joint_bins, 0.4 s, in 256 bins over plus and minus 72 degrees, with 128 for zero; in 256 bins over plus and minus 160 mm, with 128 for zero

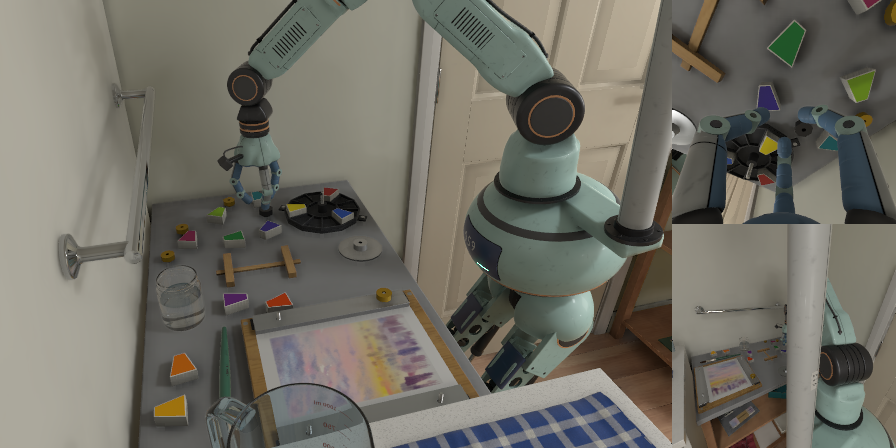R joints 20 36 91 4 46 57, 495 -190 898, -1 1 -100, 16 -99 -1, 39, tips 0 -27 146, 24 13 146, -24 14 146. Torso joints 275. Base. Camera 598 806 1425, -23 -83 -51, -96 26 0

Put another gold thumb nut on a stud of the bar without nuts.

139 149 88 129 147 114 70 128 128 128 128 128 128 128 128 128 128 128 128 128
